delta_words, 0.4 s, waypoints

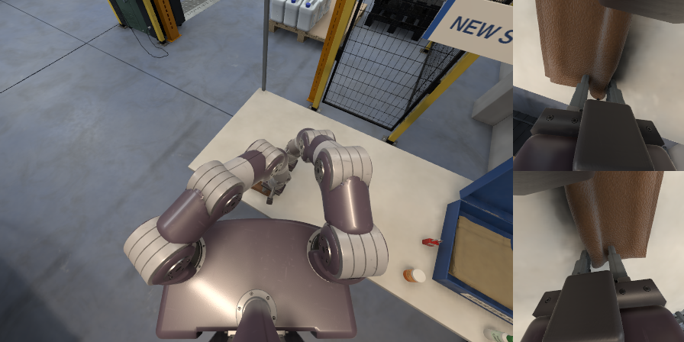R 122 927 499, -17 98 8, -87 -19 46, 35. L 58 928 380, -17 98 10, 86 19 -46, 35. Base. Head 0 62. Camera 1751, 0 88 47, 100 0 0

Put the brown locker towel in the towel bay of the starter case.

R left 5 up 1 away 3 tipright 1 close 11 L left 5 away 3 tipnear 1 tipright 1 close 11 B500500500
